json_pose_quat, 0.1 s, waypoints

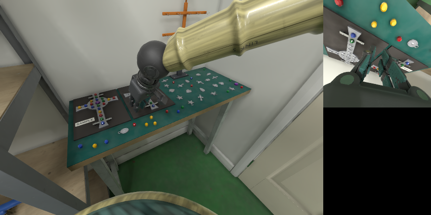R 401 323 68, 14 49 -86, -97 26 -1, 20. Camera 122 44 369, 66 39 -64, 51 -86 0
{"arm": {"position": [0.401, 0.323, 0.068], "rotation": [0.212, -0.588, 0.765, 0.158], "gripper": 0.020}}

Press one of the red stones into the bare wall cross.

{"arm": {"position": [0.356, 0.320, 0.046], "rotation": [0.147, -0.549, 0.817, 0.096]}}
